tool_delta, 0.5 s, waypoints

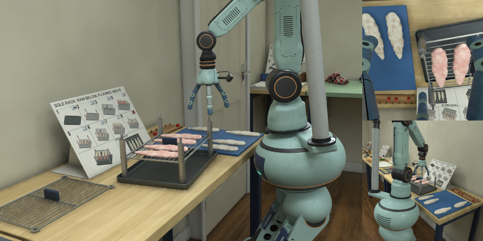R 94 292 1456, 1 100 0, -88 0 -48, 142, tips 0 -82 146, 71 40 147, -71 41 147. Base. Camera 495, -1 23 97, 100 4 0

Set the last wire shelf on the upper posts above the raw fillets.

R501501500t500500500i500500500m500500500 B514540444
